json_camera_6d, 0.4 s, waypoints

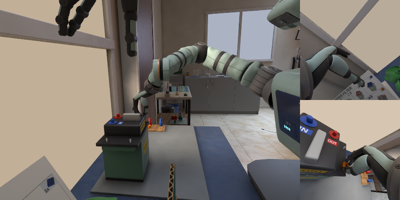R -34 61 726, 5 98 20, -77 -9 63, 13, tips 13 26 105, 20 53 105, 5 52 104. L -72 -88 262, -30 92 26, 94 33 -7, 81, tips 13 10 103, 18 -89 104, 3 -90 105. Base. Camera 413, -4 -98 -22
{"right": {"position": [-0.034, 0.061, 0.726], "rotation": [-0.632, 0.189, -0.751, -0.773, -0.092, 0.627], "gripper": 0.013, "thumb": [0.013, 0.026, 0.105], "index": [0.020, 0.053, 0.105], "middle": [0.005, 0.052, 0.104]}, "left": {"position": [-0.072, -0.088, 0.262], "rotation": [0.150, -0.219, 0.964, 0.943, 0.326, -0.072], "gripper": 0.081, "thumb": [0.013, 0.010, 0.103], "index": [0.018, -0.089, 0.104], "middle": [0.003, -0.090, 0.105]}, "base": [0.000, 0.000, 0.000]}

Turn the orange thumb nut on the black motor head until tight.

{"right": {"position": [-0.035, 0.061, 0.725], "rotation": [-0.983, 0.079, -0.164, -0.177, -0.202, 0.963], "gripper": 0.014, "thumb": [0.013, 0.026, 0.105], "index": [0.020, 0.052, 0.105], "middle": [0.005, 0.054, 0.107]}, "left": {"position": [-0.073, -0.087, 0.261], "rotation": [0.150, -0.218, 0.964, 0.942, 0.329, -0.072], "gripper": 0.081, "thumb": [0.013, 0.010, 0.103], "index": [0.018, -0.089, 0.104], "middle": [0.003, -0.090, 0.105]}, "base": [0.000, 0.000, 0.000]}
